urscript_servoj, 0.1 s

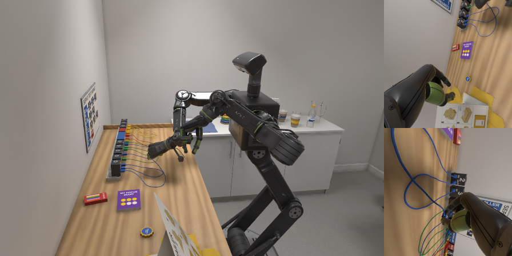R joints 90 14 -122 98 30 -85 59, 543 -111 73, 33 -70 -64, 89 46 -5, 1, tips 19 36 124, 19 59 125, 7 45 63, -10 42 56, -22 41 51. L joints 144 85 -112 131 84 -86 7, 376 362 334, 13 42 -90, -88 46 9, 8, tips 16 -30 125, 15 -62 126, 6 -43 74, -10 -40 66, -21 -39 59. Torso joints 442. Base. Camera 480 1313 781, -11 -93 -35, -99 10 3
servoj([1.5722, 0.2429, -2.1324, 1.7189, 0.5234, -1.4771, 1.0258]) # right
rq_move(253) # right
set_thumb([0.019, 0.036, 0.124]) # right
set_index([0.019, 0.059, 0.125]) # right
set_middle([0.007, 0.045, 0.063]) # right
set_ring([-0.010, 0.042, 0.056]) # right
set_little([-0.022, 0.041, 0.051]) # right
servoj([2.5175, 1.4768, -1.9560, 2.2818, 1.4608, -1.5018, 0.1304]) # left
rq_move(235) # left
set_thumb([0.016, -0.030, 0.125]) # left
set_index([0.015, -0.062, 0.126]) # left
set_middle([0.006, -0.043, 0.074]) # left
set_ring([-0.010, -0.040, 0.066]) # left
set_little([-0.021, -0.039, 0.059]) # left
set_torso([0.442])
set_base([0.000, 0.000, 0.0000])

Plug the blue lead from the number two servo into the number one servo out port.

servoj([1.5979, 0.3330, -2.1634, 1.6663, 0.4182, -1.2429, 0.9193]) # right
rq_move(254) # right
set_thumb([0.023, 0.060, 0.113]) # right
set_index([0.020, 0.035, 0.114]) # right
set_ring([-0.010, 0.044, 0.055]) # right
set_little([-0.021, 0.041, 0.051]) # right
servoj([2.5192, 1.4787, -1.9546, 2.2819, 1.4622, -1.5043, 0.1286]) # left
rq_move(234) # left
set_thumb([0.015, -0.030, 0.125]) # left
set_index([0.016, -0.062, 0.126]) # left
set_middle([0.006, -0.044, 0.073]) # left
set_base([0.000, 0.000, -0.0001])
